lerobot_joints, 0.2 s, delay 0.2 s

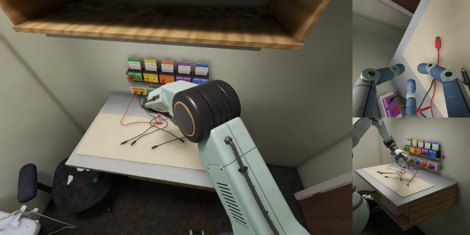R joints -39 49 79 -48 79 -31, 506 193 974, 20 -73 -65, 2 66 -75, 27, tips 0 -22 146, 19 11 147, -19 11 147. Torso joints 306. Base. Head 8 50. Camera 46 221 1554, 64 9 -77, 14 -99 0
{"j1.pos": -38.7, "j2.pos": 49.5, "j3.pos": 79.1, "j4.pos": -48.4, "j5.pos": 79.1, "j6.pos": -30.9, "grip.pos": 19, "thumb_x.pos": 0.0, "thumb_y.pos": -21.8, "thumb_z.pos": 146.3, "index_x.pos": 18.8, "index_y.pos": 10.6, "index_z.pos": 146.7, "middle_x.pos": -18.8, "middle_y.pos": 10.7, "middle_z.pos": 146.8, "t1.pos": 306.1, "forward.pos": 0.0, "left.pos": 0.0, "turn_left.pos": 0.0, "pan.pos": 8.1, "tilt.pos": 49.9}

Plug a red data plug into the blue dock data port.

{"j1.pos": -34.6, "j2.pos": 54.2, "j3.pos": 70.7, "j4.pos": -37.7, "j5.pos": 84.4, "j6.pos": -27.4, "grip.pos": 19, "thumb_x.pos": 0.0, "thumb_y.pos": -22.1, "thumb_z.pos": 146.8, "index_x.pos": 19.0, "index_y.pos": 10.6, "index_z.pos": 147.2, "middle_x.pos": -18.8, "middle_y.pos": 10.6, "middle_z.pos": 146.8, "t1.pos": 306.1, "forward.pos": 0.0, "left.pos": 0.0, "turn_left.pos": 0.0, "pan.pos": 8.1, "tilt.pos": 49.9}
